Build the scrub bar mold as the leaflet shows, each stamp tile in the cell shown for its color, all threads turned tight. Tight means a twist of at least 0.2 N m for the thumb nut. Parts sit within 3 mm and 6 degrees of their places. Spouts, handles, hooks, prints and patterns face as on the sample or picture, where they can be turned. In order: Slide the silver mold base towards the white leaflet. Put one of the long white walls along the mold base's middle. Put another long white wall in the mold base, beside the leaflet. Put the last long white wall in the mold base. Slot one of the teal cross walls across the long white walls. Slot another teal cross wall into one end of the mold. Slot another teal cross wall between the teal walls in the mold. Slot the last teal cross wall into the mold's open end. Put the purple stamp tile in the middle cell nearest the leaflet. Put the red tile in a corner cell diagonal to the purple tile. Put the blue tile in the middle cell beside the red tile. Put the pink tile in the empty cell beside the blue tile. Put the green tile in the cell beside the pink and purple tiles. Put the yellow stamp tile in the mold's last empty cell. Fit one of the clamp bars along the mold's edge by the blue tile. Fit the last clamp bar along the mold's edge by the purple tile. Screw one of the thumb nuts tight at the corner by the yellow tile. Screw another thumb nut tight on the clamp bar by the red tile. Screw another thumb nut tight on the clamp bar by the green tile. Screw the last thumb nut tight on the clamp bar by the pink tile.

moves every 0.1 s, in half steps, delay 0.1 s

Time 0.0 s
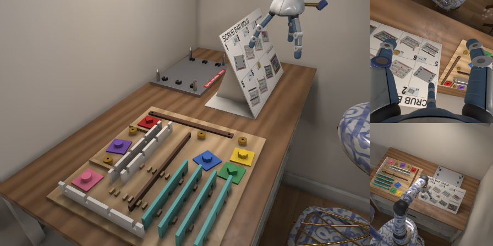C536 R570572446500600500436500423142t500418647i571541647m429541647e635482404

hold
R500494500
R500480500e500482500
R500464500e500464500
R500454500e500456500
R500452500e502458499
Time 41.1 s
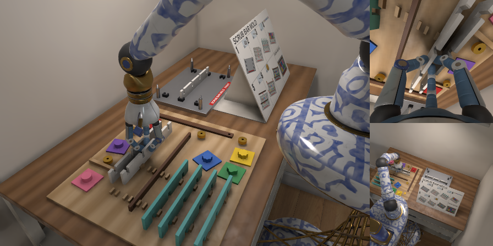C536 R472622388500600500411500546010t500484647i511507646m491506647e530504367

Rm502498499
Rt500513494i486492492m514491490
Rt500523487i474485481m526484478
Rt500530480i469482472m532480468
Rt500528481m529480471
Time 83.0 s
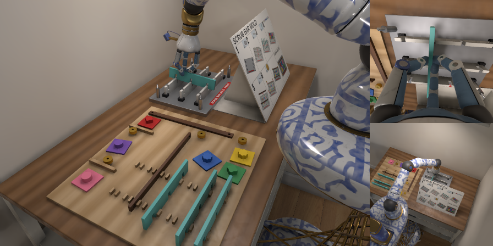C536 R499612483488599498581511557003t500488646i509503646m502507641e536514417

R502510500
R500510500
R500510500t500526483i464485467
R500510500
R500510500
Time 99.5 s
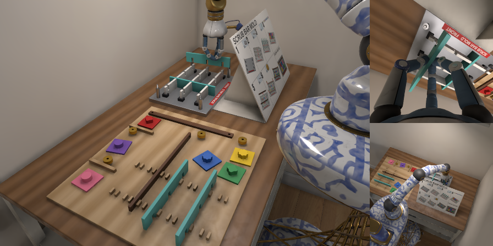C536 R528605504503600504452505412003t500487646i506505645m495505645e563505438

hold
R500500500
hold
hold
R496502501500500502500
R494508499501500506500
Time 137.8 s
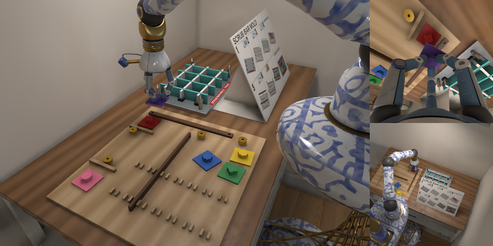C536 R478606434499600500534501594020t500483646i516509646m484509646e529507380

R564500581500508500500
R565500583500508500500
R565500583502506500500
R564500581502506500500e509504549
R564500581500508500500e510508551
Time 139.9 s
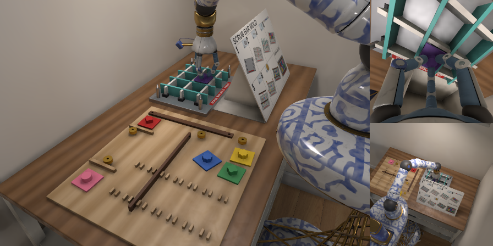C536 R516613483501600500547500589020t500483646i516509646m484509646e536511414

R500508500
R500508500
R500510500
R500510500
R500510500
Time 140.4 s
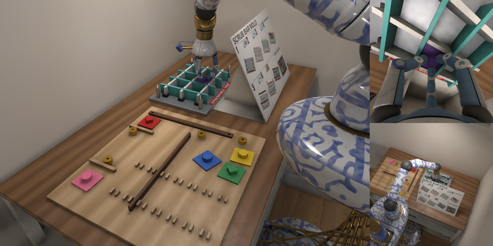C536 R516616483501600500547500589020t500483646i516509646m484509646e535513415

R500508500
R500508500i484490490m518489489
R500510500
R500508500
hold
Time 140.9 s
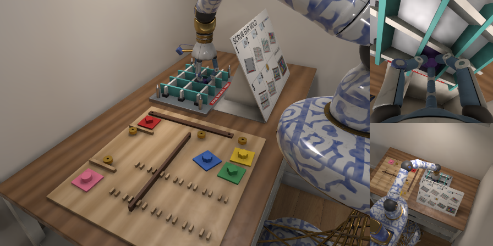C536 R516619483501600500547500589020t500483646i516509646m484509646e535514415

hold
R500500500t500508497i491494496m510494495
R500498500t500501500i499499500m501499500
Rt500499500i501500500m499500500
R500496500t500499500i501501500m499501500
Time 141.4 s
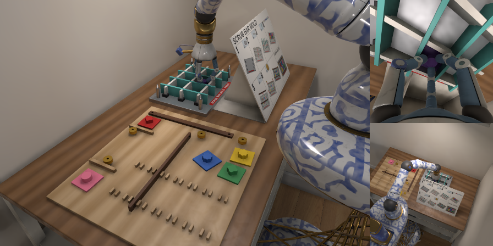C536 R516619483501600500547500589022t500482647i517509646m483510646e535514415

R500494500t500498499i501501499m498501499
Rt500498499i502501499
Rt500497499i502501499m498501499
R500498500t500498500i501501500m498501500
hold
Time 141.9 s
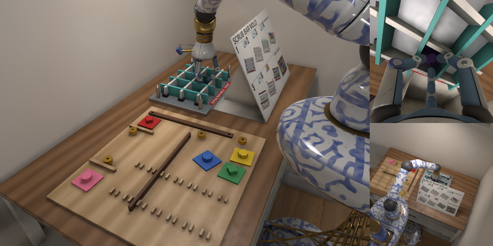C536 R516618483501600500547500588028t500479645i519511645m480511646e535514415

hold
R500482500
R497466495t500495501i502501500m498501500
R479464472i503502501m497502501e493482471
R457472448i503502501e485484454
R441486432e481488447
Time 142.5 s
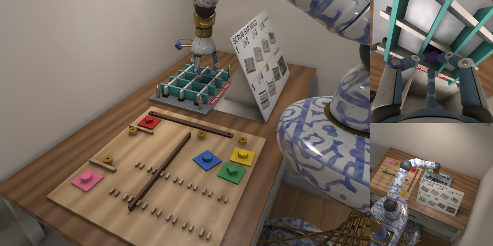C536 R514613480501600500547500589033t500475646i521512646m479512646e535510412

R435496425498498500500t500499500i502501500e479496445
R433498423e481498447
R432500421
R432500421
R433500423
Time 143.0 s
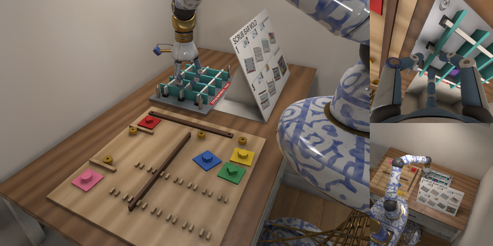C536 R497611460501600500546500589037t500473646i523513646m477513647e530509397

R433502423500498502500
R433506423
R435512425
R438518430e483530461
R450524444
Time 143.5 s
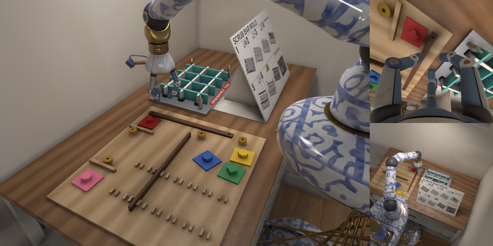C536 R478612438500600500545500589037t500473646i523513646m477513647e526512384

R463528457
R478526476
R489522490
R497512497
hold
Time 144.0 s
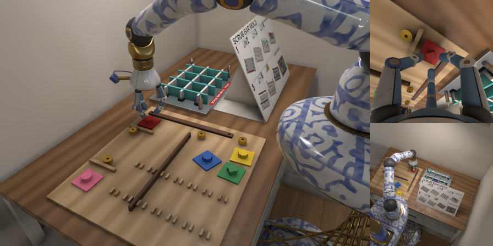C536 R469619428500600500545500589037t500473646i523513646m477513647e523519379

hold
hold
R502514501
R502526501
R502526501
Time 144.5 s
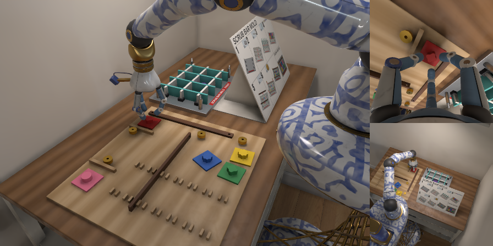C536 R469621428500600500545500589037t500473646i523513646m477513647e523519379

R502520500
R500510500
hold
R500500500
Rt500502500i498499500m502499500
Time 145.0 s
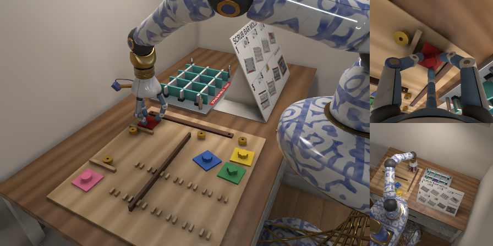C536 R469625428500600500545500589037t500473646i523513646m477513647e522522380

Rt500504500i496498500m504498500
Rt500504500
Rt500504500i496498500m504497500
Rt500504500i496498500m504497500
Rt500504500m504497500
Rt500504500i496498500m505498500
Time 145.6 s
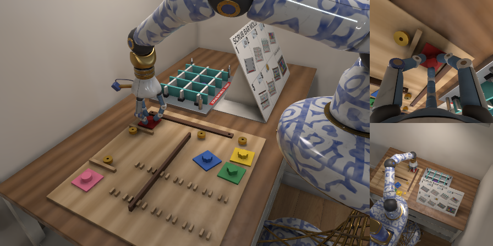C536 R469625428499600500545500589025t500479646i518511646m482510647e522522380

Rt500499500i496498500m501500500
Rt500505498i494496497m507496496
Rt500511495i487492493m514492492
Rm514492492
hold
Ri489493494m512492494
hold
